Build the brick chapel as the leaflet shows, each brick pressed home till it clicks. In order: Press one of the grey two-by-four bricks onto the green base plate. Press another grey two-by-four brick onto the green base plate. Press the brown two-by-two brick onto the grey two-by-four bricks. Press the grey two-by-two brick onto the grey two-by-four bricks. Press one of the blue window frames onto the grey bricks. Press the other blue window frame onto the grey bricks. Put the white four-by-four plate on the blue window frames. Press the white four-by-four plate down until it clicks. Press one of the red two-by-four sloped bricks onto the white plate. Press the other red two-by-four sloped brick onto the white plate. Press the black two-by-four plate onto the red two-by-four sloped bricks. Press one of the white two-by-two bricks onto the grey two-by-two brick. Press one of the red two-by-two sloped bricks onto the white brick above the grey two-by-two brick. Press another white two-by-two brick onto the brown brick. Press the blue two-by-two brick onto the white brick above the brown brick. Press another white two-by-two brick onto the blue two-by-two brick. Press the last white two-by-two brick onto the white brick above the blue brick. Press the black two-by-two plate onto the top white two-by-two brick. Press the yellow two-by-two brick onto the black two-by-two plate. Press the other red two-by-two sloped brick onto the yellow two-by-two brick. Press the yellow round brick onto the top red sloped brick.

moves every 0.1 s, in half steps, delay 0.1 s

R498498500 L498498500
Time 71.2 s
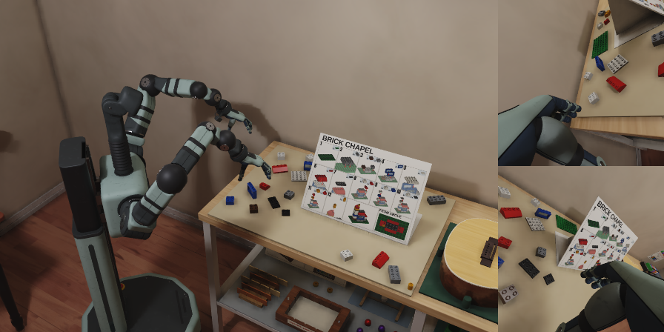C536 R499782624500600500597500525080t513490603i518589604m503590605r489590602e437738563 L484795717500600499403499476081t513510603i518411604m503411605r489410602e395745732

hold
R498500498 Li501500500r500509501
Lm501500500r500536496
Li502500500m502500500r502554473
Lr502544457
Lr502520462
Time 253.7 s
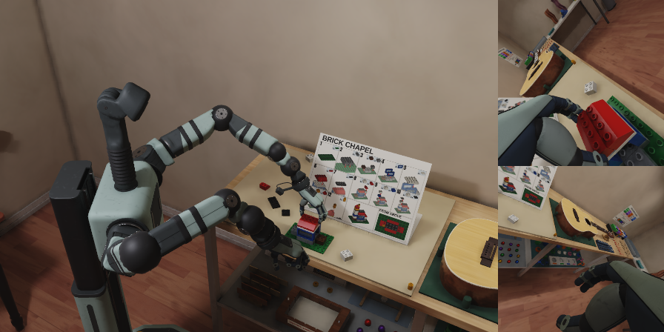C536 R520754488499600500600501509045t512510604i519568605m505568605r492534555e436705454 L549812601498600496414500551057t512495605i520425605m505425605r492464546e471733643

L493526507
L493530507t504462491
L493534509
L493532509
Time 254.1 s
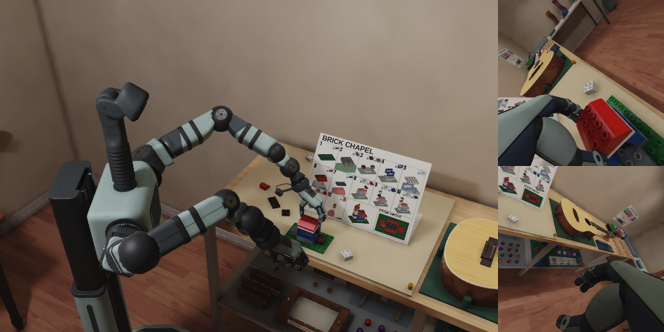C536 R520754488499600500600501509045t512510604i519568605m505568605r492534555e437705454 L549813601499600496414501551057t512495604i520425605m505425605r492464546e471734643

L491530509
hold
hold
L495514503502500502500t502470495i499516499m500514498
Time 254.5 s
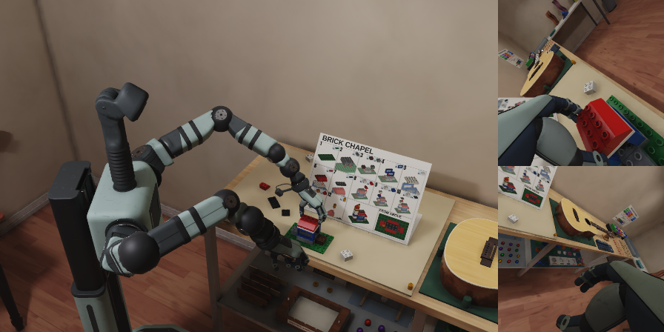C536 R520754488499600500600501509045t512510604i519568605m505568605r492534555e437705454 L549813601499600496414501551057t513495604i520425605m505425605r492464546e471734643

L500500500500500500500t500490500i500505500m500505500
L500498498t500501500i500499500m500499500
hold
Lt500499500i500499500m500499500
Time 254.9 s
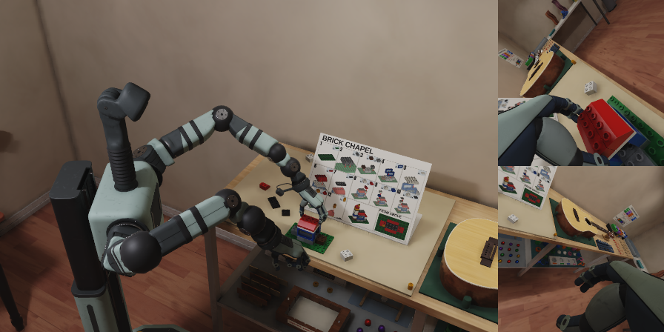C536 R521754488499600500600501509045t512510604i519568605m505568605r492534555e437705454 L550813601499600496414501551062t512498604i520424605m505424605r492464546e471733643

L496496499t500499500i500499500m500499500
L498486502t500501500i500497500m500497500
L498472502t500505500i500492500m500493500r500501503
L498458502t501510500i500490500m500491500r500501504
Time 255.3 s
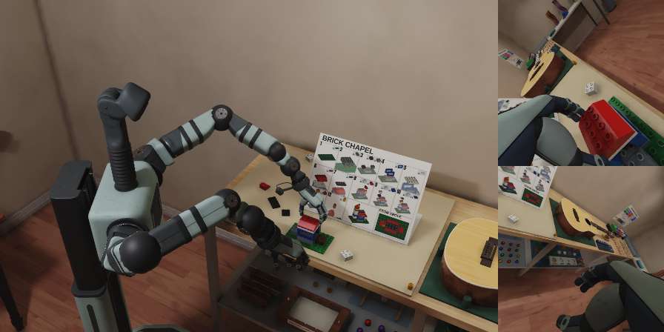C536 R521754488499600500600501509045t512510604i519568605m505568605r492534555e436705454 L550810601499600496414501551067t512500604i520420605m505420605r492464547e470732643

L498450502t500508500i500494500m500492500r500500505
L497456504t500503500i500498500m500496500r500501505
L498468502t500499500m500499500r500501504e496494501
L498484502t500498500i500501500m500502500r500501503
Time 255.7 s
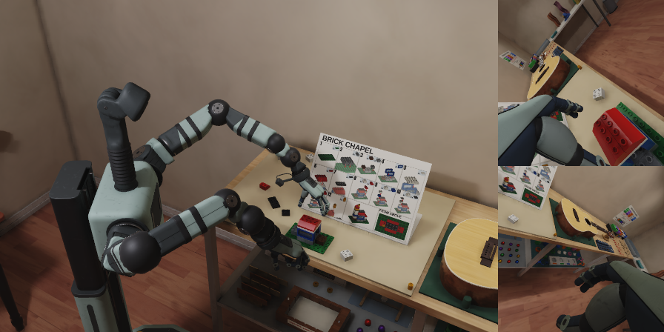C536 R520754488499600500600501509045t512510604i519568605m505568605r492534555e436705454 L549801602499600496414501551081t513507604i520414605m505413605r492466553e468727644

Lt500499500i500502500m500503500
Li500502500m500502500r500500501
L498498500r500500501
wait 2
Lm500501500
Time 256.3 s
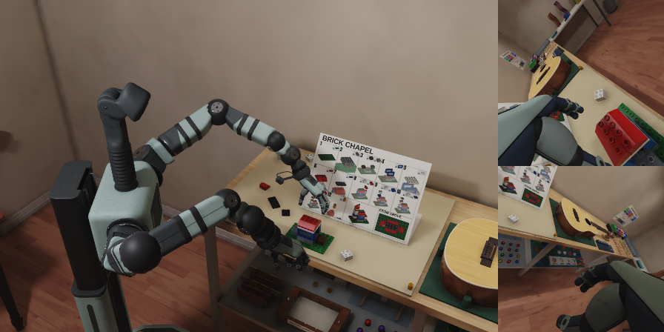C536 R520754488499600500600501509045t512510604i519568605m505568605r492534555e436705454 L549800602499600496414501551077t513506604i520416605m505416605r492466555e468727644

Lt500501500i498498500m499512499
Lt500503499i495496499m499535486
Lt500504499i494496498m500544467
Li495498499m500532462
Lm501513472
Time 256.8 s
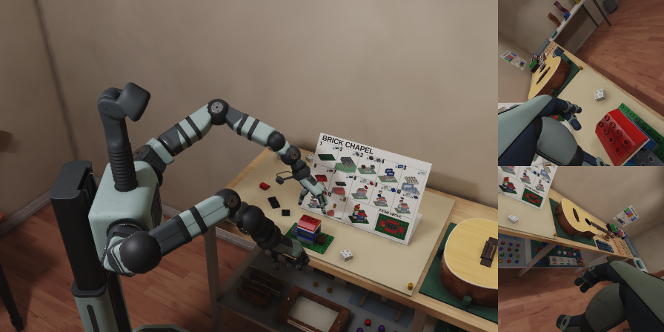C536 R520754488499600500600501509045t512510604i519568605m505568605r492534555e436705454 L549800602499600496414501551061t513509603i515414605m504457583r492466555e468727644

Lt500501500
hold
Lm500500498
L493502509500496500500t500492501i500503501m500500499
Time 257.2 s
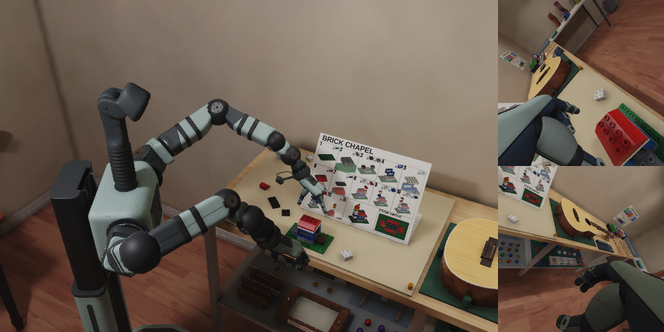C536 R520754488499600500600501509045t512510604i519568605m505568605r492534555e436706454 L549800602499600496414501551061t512511603i513412604m505463563r492466555e468727644

L480506525500488500500t500489498i499507501
L469512544500478500500t500489494i500510497
L459516561500472498500t500490490i500510492
L451520568502468500500t500491489i500509488
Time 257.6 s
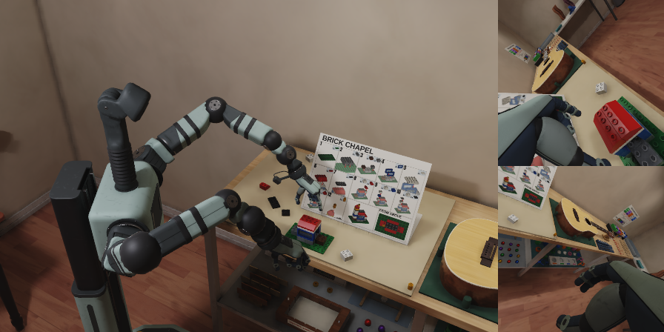C536 R520754488499600500600501509045t512510604i519568605m505568605r492534555e436706454 L545802609499600496409501541043t513498600i513422604m505463562r492466555e463727651

L449520569502466500500t500495493i500509489
L451520568502466500500t500495495i500504494
L451522568502466500500t500496498i500504498
L451522568502466500500t500494499i500504499m500500499r500500499
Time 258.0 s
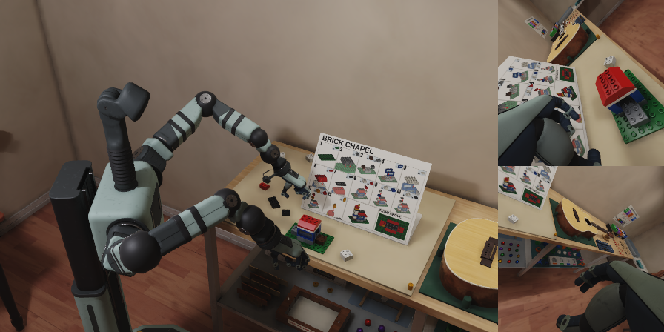C536 R520754488499600500600501509045t512510604i519568605m505568605r492534555e436706454 L534807624501600497401501516030t513490591i513431592m505463562r492466555e453728661

L451520568502466500500t500499500i500501500m500501500r500501500
L451520568502466502500m500501500e464520535
L451520568502466502500i500499500m500500501r500500501e465522533
L451522568502466500500
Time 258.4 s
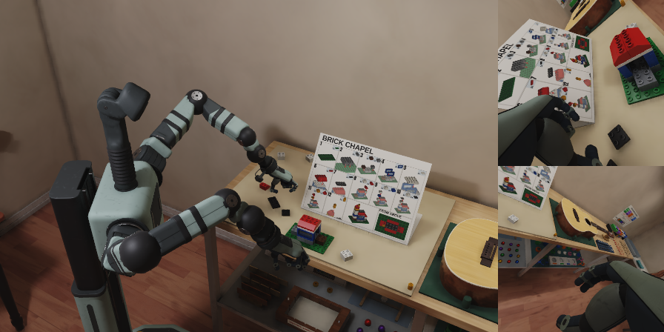C536 R520754488499600500600501509045t512510604i519568605m505568605r492534555e437705454 L524812639500600498401500489027t513488591i513433592m505464562r492467555e444732669

L454524562502468500500
L465526547502476502500
L482526524502488500500
L493522507
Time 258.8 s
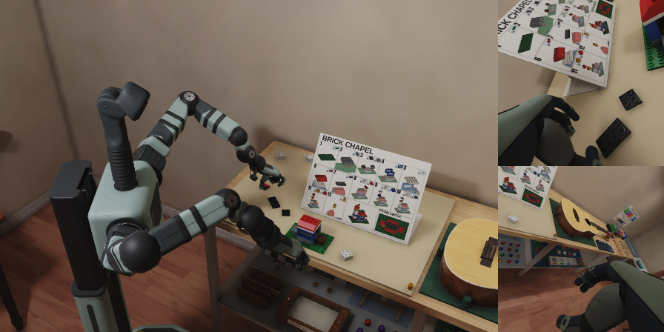C536 R520754489499600500600501509045t512510604i519568605m505568605r492534555e437705454 L516818651500600499405500469028t513488591i513433591m505463563r492466556e439735673

hold
L498500500
hold
hold
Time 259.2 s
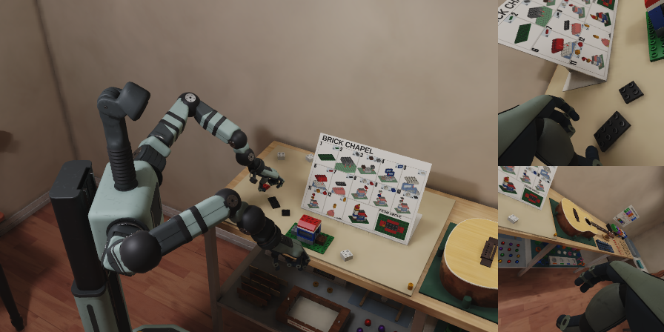C536 R520754489499600500600501509045t512510604i519568605m505568605r492534555e437705454 L516820652500600500405500468028t513488591i513433591m505463563r492466556e439736673

L501512496500502500500
L507526491500504500500
L512540488500506500500
L512546488500506500500
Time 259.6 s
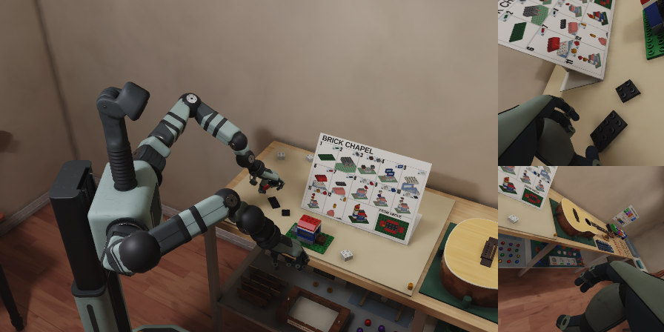C536 R520754489499600500600501509045t512510604i519568605m505568605r492534555e437705454 L517824651500600500405500470028t513488591i513433591m505463563r492466556e443737672

L507542491500504500500
L503534496
L500522498
L498514500
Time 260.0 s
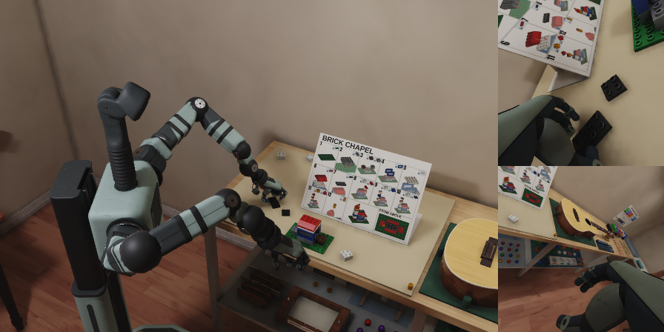C536 R520754489499600500600501509045t512510604i519568605m505568605r492534555e437705454 L519833649500600500404500473028t513488591i513433591m505463563r492466556e448740670

hold
hold
hold
Lt500496500i500503500
Lt501494500i501505500
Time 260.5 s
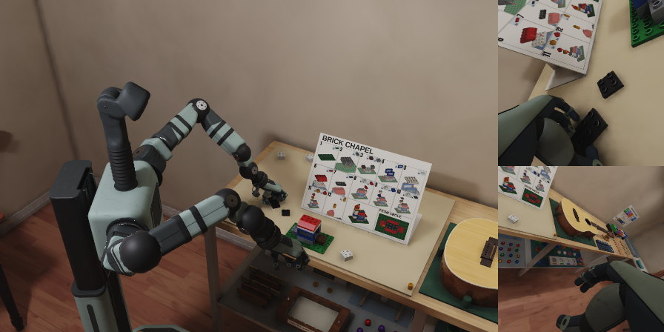C536 R520754489499600500600501509045t512510604i519568605m505568605r492534555e437705454 L519834649500600500404500473027t513488591i513434591m505463563r492466556e448740670

hold
Li501505500
Li500505500
Li500505500
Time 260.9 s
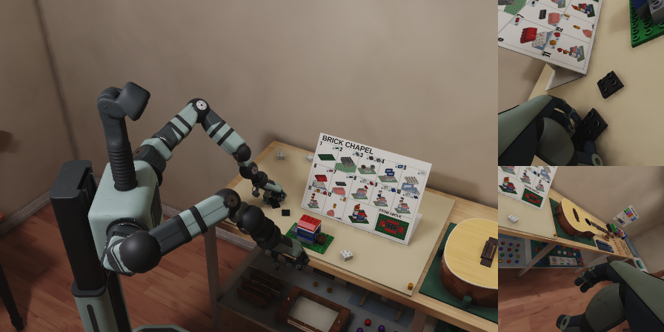C536 R520754489499600500600501509045t512510604i519568605m505568605r492534555e437705454 L519834649500600500404500473018t514482591i514440591m505463563r492466556e448740670

Lt500499499i500505500
Lt500497500i500499500
L498502500t500498499i500502499m500500499r500500499
Lt500497499i501504498m500500497r500500498
L498502500r500500497
Lm500500497
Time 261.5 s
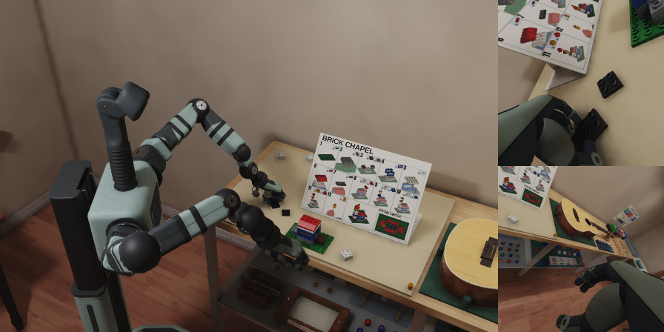C536 R520754488499600500600501509045t512510604i519568605m505568605r492534555e437705454 L519834649500600500404500473016t514481590i514442591m505463560r492466554e448740670

Lm500500497r500500498
Lt500497499r500500498
Lt500496499i501506498m500500498r500500498
hold
Lt500495499i501507498m500500498r500500498
hold
Lt500493498i501508497m500500498r500499498
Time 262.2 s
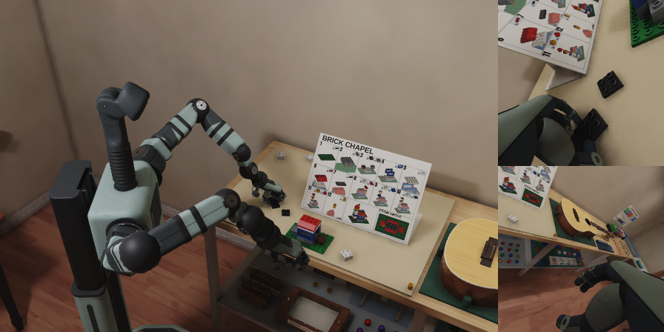C536 R520754488499600500600501509045t512510604i519568605m505568605r492534555e437705454 L519834649500600500404500473016t514481591i514442591m505463556r492466550e448740670

L498490500
L498474500m500500498r500499498
L503456492500498500500
L509438479500492500500
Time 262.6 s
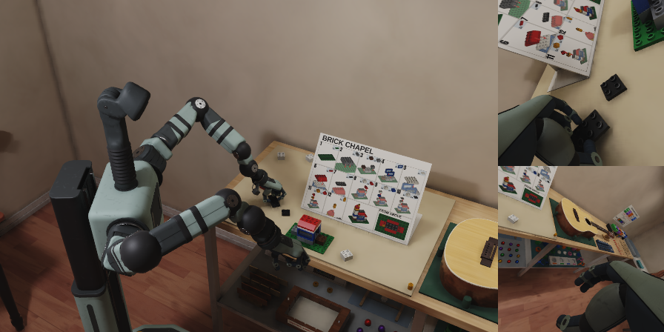C536 R521754489499600500600501509045t512510604i519568605m505568605r492534555e437705454 L519829648500600499404500472016t514481591i514442591m505463554r492465548e447738670

L518430462500484500500m500499499r500499499
L531432444500476500500
L539436431502470500500
L539438429502468500500
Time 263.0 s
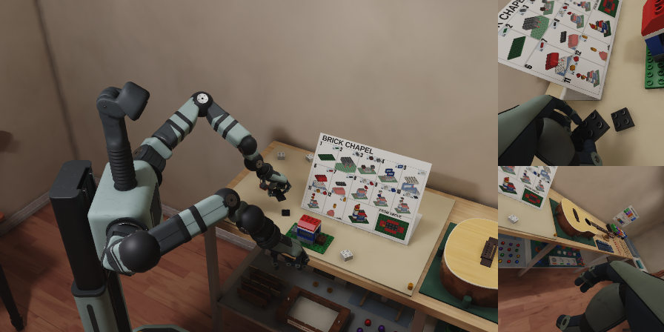C536 R520754489499600500600501509045t512510604i519568605m505568605r492534555e437705454 L525815638499600500410499456017t514481591i514442591m505462553r492464547e457727658

L537438429500466498500
L537440429500468498500
L540450425500468500500
L542464421500466500500
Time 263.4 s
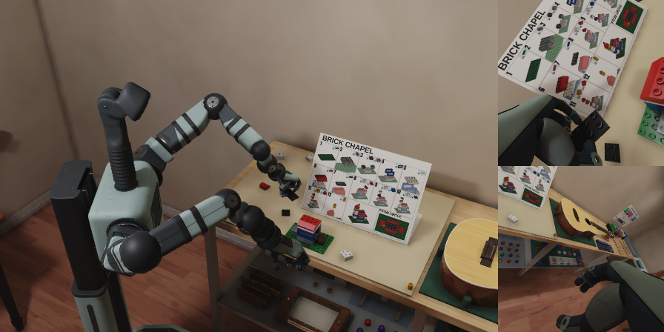C536 R520754488499600500600501509045t512510604i519568605m505568605r492534555e437705454 L534803622500600500424500435017t514481591i514442591m505462553r492464547e468720637

L545478416500466500500e545502361
L547492416500468500500e533510345
L542502421502472498500e526532356
L534514434502478498500e518550381
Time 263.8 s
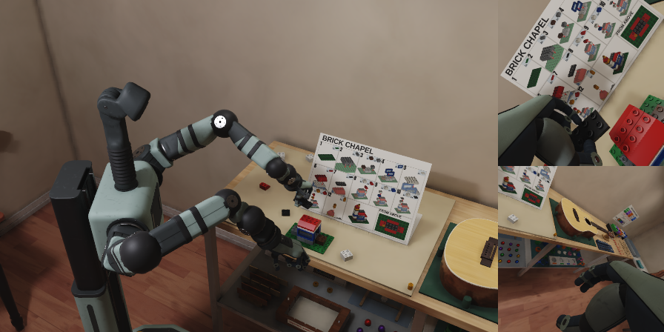C536 R521754488499600500600501509045t512510604i519568605m505568605r492534555e436705454 L544801603499600500442500418017t514481591i514442591m505462553r492464547e476723606

L520524461500486498500e512548423
L508526485e507534465
L500520502e505518491
hold
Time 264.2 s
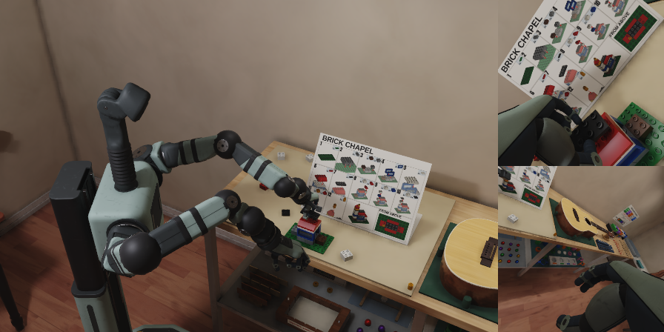C536 R520754488499600500600501509045t512510604i519568605m505568605r492534555e436705454 L548806597500600500447500415017t514481591i514442591m505462553r492464547e478730596

hold
hold
hold
L497494504497500495500
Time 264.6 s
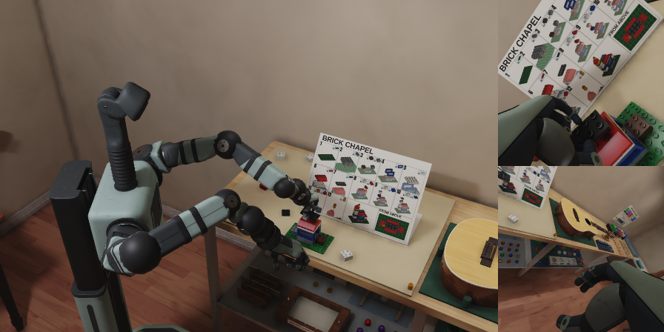C536 R520754488499600500600501509045t512510604i519568605m505568605r492534555e436705453 L548806597500600501447500415017t514481591i514442591m505462553r492464547e478730596

L495486505491500491500
L493480505488502486500
L493478505485502482500
L495496503488500486500
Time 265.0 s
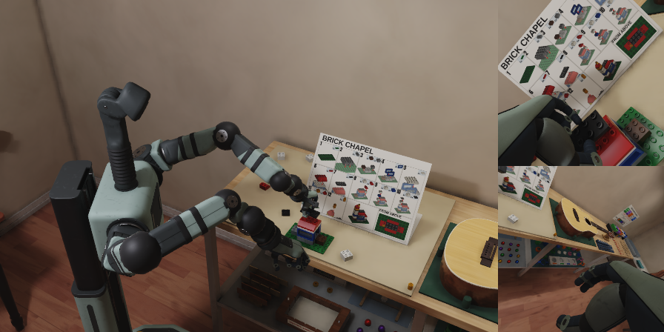C536 R520754488499600500600501509045t512510604i519568605m505568605r492534555e436705453 L547803598510599492447499415017t514481591i514442591m505462553r492464547e476723605

L498516502493500491500
L498524502
L498520502
L498512502
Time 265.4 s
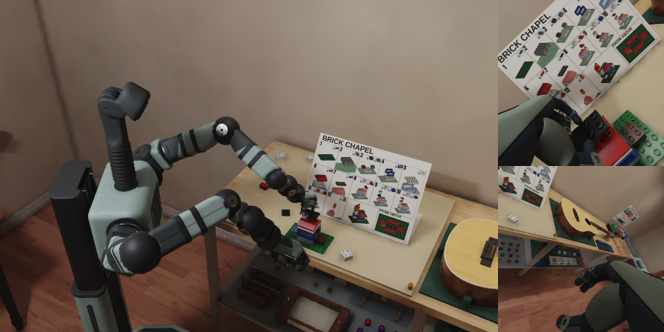C536 R521754488499600500600501509045t512510604i519568605m505568605r492534555e437705453 L547807598514598489447499415017t514481591i514442591m505462553r492464547e477724607

hold
hold
hold
hold
hold
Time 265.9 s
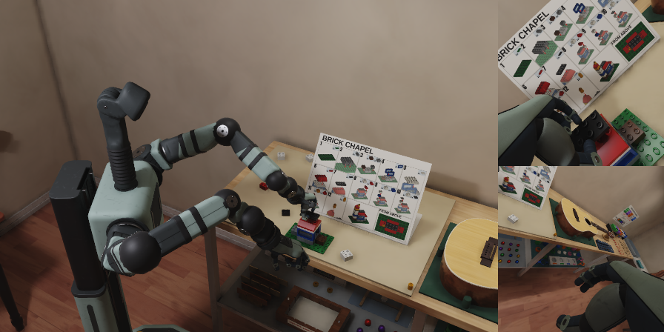C536 R520754488499600500600501509045t512510604i519568605m505568605r492534555e436705453 L547807598514598489447499415017t514481591i514442591m505462553r492464547e477725607

hold
L497498504
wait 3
L498504502
L497508504498500502500
L497514504
L497516504498500502500
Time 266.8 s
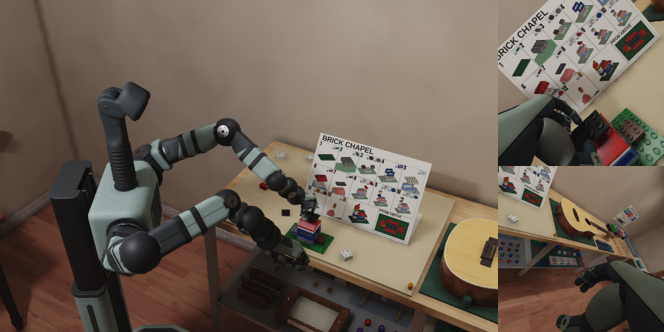C536 R520754488499600500600501509045t512510604i519568605m505568605r492534555e436705453 L547808598513598489447498415017t514481591i514442591m505462553r492464547e477726608

L498512502
L498508502
L498506502
L498504502
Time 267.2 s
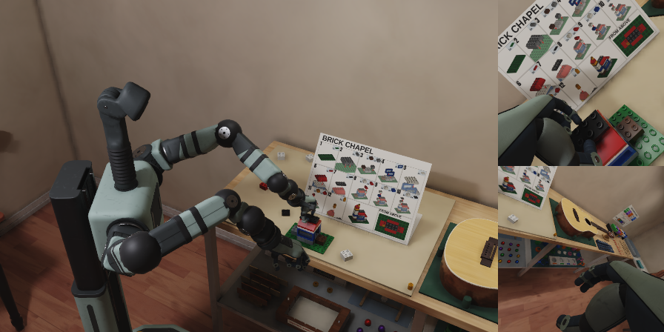C536 R520754488499600500600501509045t512510604i519568605m505568605r492534555e436705453 L547811598513598488447497416017t514481591i514442591m505462553r492464547e478727608

hold
hold
L498500502
L498496502
L498496500500500498500
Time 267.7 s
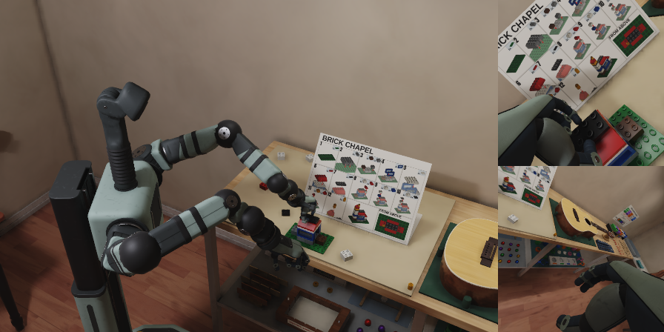C536 R520754488499600500600501509045t512510604i519568605m505568605r492534555e437705453 L547811598513598488447497416017t514481591i514442591m505462553r492464547e478727608

L498498500
L498502502
L498504502
hold
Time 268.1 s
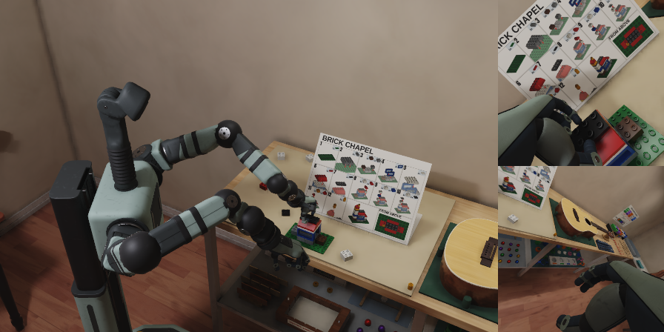C536 R520754488499600500600501509045t512510604i519568605m505568605r492534555e436705453 L548811598514598488447497416017t514481591i514442591m505462553r492464547e478727607

L498502502
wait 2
L496508501t501488495i502513495
L495516503t502481492i504519491
L495522503t502480491i504519490
L495526503t502479491i504521490
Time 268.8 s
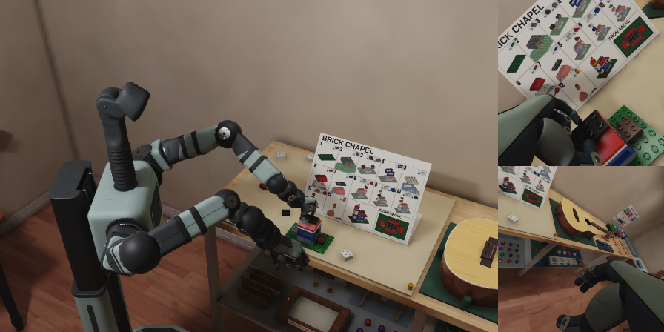C536 R520754488499600500600501509045t512510604i519568605m505568605r492534555e437705453 L547812598515598488447498416017t514481591i514442591m505462553r492464547e478727608

L493532503
L493536503i504521490
L494532501
hold
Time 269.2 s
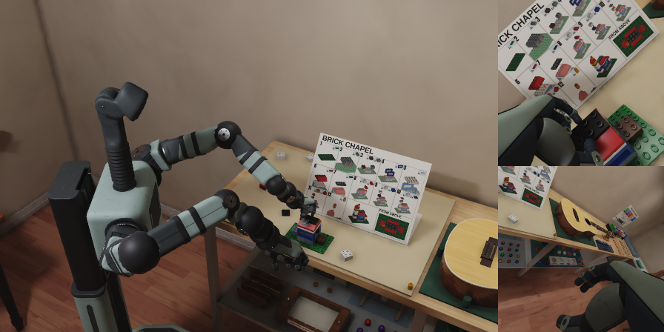C536 R520754488500600500600500509045t512510604i519568605m505568605r492534555e437705454 L547813598515598488447498415017t515481590i515441591m505462553r492464547e479728608

hold
L498516502500500502500t500489497i501512496
L498502502500500500500t500500501i500501500
L498500502t500501500i500499500
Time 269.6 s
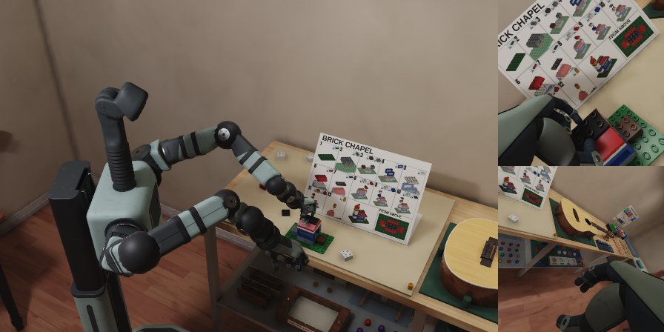C536 R520754488499600500600501509045t512510604i519568605m505568605r492534555e437705454 L547812598515598488447498415017t515481591i515442591m505462553r492464547e478728608

L498500502
Lt500502499i500498500
L496496501t500502500
L493486503t500505500i500495500
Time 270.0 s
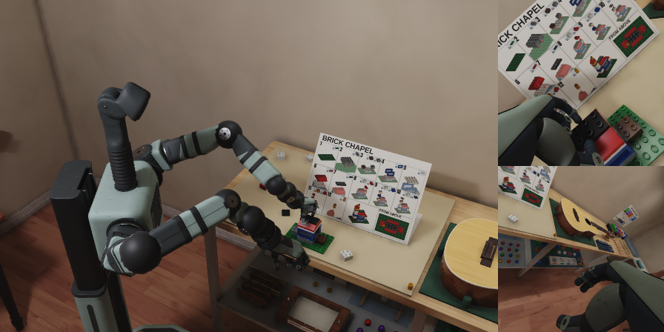C536 R520754488499600500600501509045t512510604i519568605m505568605r492534555e436705453 L547812598515598489447498415020t515483590i515440591m505462553r492464547e478727608

L493474505t499505500i499494500m500501504r500501504
L493460509m500500505
L489452508t498502500i498497500m500500505r500501504
L489456506m500500505r500501504
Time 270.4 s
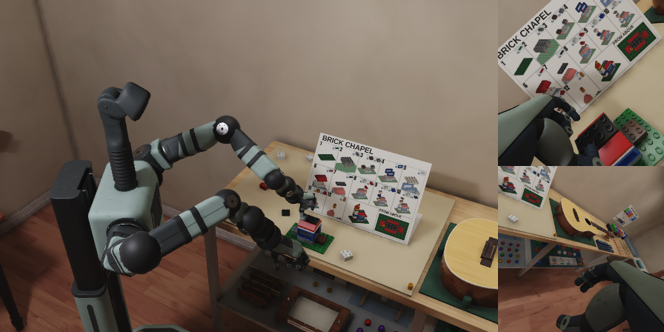C536 R520754488499600500600501509045t512510604i519568605m505568605r492534555e436705453 L546806599516598489447499415026t514488590i514434591m505463557r492465550e477724609

L493470505m500501504r500501504
L497484504m500501503
L498494502498500500500m500500502r500500502
L498500502
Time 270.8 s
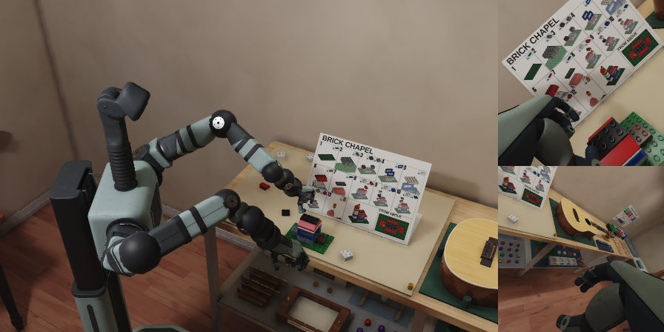C536 R520754488499600500600501509045t512510604i519568605m505568605r492534555e437705453 L545800599516598488447498415027t513488590i513434591m505464562r492466555e474719610

hold
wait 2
Lt500500501i500499502
Lt502504507i500494509m500499510
Lt501510512i502486513m499489529
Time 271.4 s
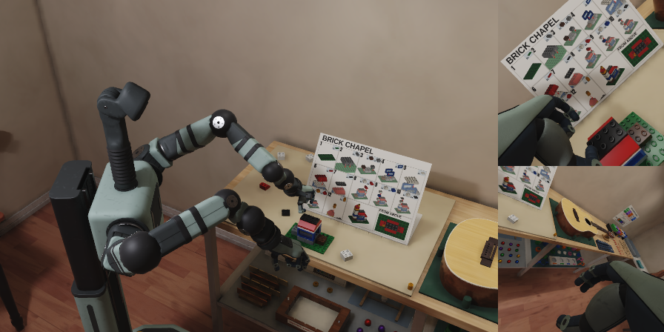C536 R520754488499600500600501509045t512510604i519568605m505568605r492534555e436705453 L545800599516598488447498415027t513488590i513433591m505463562r492466555e474719611

Lt500517512i505482511m499463540
Lt500517506i506486504m500451531
Lt500512501i505494500m501460513
Lt499506499i503498499m501478501
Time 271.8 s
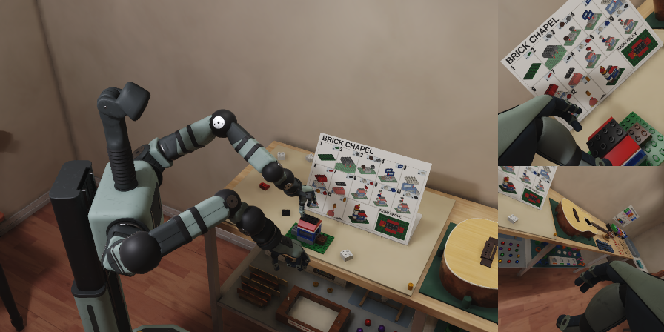C536 R520754488499600500600501509045t512510604i519568605m505568605r492534555e436705453 L545801599516598488447498415075t514506604i518413605m504424606r492466555e474719611

hold
hold
hold
hold
L492498527500498498500t500492501i500501500m500503500
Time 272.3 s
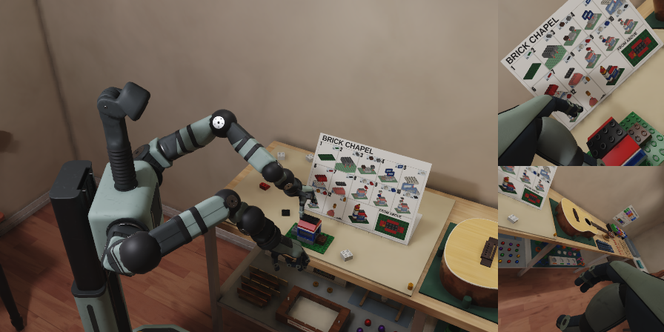C536 R520754488499600500600501509045t512510604i519568605m505568605r492534555e436705453 L545801599516598488447498415081t513510603i520414605m505411605r492466555e474719611

L484498554499494496500t500489501i500504500m500507500
L478498580497490495500t500487501i500507500m500510500
L475500597497488493500t500488500i500506499m500511500
L472500603497488493500t500493500m500511500
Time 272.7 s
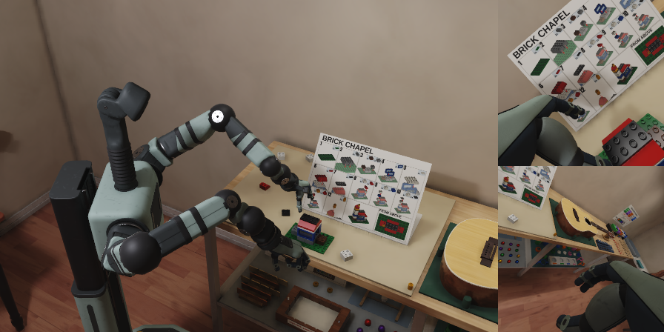C536 R520754488499600500600501509045t512510604i519568605m505568605r492534555e436705453 L542800612519597488451499413065t513498604i519422607m505419605r492466555e471716623

L473500601497488493500t500494500i500505499m500511500e474500577
L473500601497488493500t500496500i500503499m500505500e470504576
L470500603497486493500i500504500m501504500e467504572
L472500603497486493500i500504500e466506568
